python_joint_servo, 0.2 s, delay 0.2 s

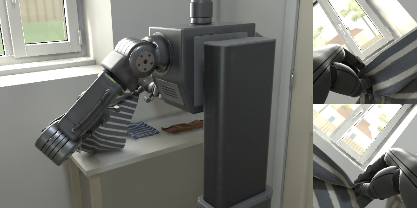R joints 25 27 -59 119 -44 -56 71, 525 -15 1062, 79 17 -59, 58 12 81, 0, tips 13 34 105, 20 41 105, 4 41 106, -11 39 102, -23 40 92. L joints 7 49 -37 123 -46 -42 92, 525 187 1041, 80 -15 -59, -59 -1 -80, 0, tips 13 -40 102, 18 -49 106, 3 -46 104, -11 -42 102, -23 -44 92. Torso joints 825. Base. Camera -725 643 1420, 82 -50 -29, -53 -85 -3
right.servo_j([0.430, 0.465, -1.023, 2.070, -0.768, -0.983, 1.247])
right.gripper.move(0.000)
right.move_thumb(0.013, 0.034, 0.105)
right.move_index(0.020, 0.041, 0.105)
right.move_middle(0.004, 0.041, 0.106)
right.move_ring(-0.011, 0.039, 0.102)
right.move_little(-0.023, 0.040, 0.092)
left.servo_j([0.117, 0.853, -0.654, 2.146, -0.812, -0.727, 1.610])
left.gripper.move(0.000)
left.move_thumb(0.013, -0.040, 0.102)
left.move_index(0.018, -0.049, 0.106)
left.move_middle(0.003, -0.046, 0.104)
left.move_ring(-0.011, -0.042, 0.102)
left.move_little(-0.023, -0.044, 0.092)
torso.move(0.825)
base.move(0.000, 0.000, 0.000)

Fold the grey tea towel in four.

right.servo_j([0.422, 0.470, -1.020, 2.100, -0.784, -0.992, 1.241])
right.move_thumb(0.015, 0.058, 0.094)
right.move_index(0.016, 0.028, 0.099)
right.move_middle(0.004, 0.033, 0.102)
right.move_ring(-0.011, 0.038, 0.102)
left.servo_j([0.153, 0.943, -0.655, 2.219, -0.745, -0.713, 1.530])
left.move_thumb(0.014, -0.051, 0.096)
left.move_index(0.017, -0.037, 0.101)
left.move_middle(0.004, -0.043, 0.103)
left.move_ring(-0.011, -0.043, 0.102)
left.move_little(-0.023, -0.045, 0.092)
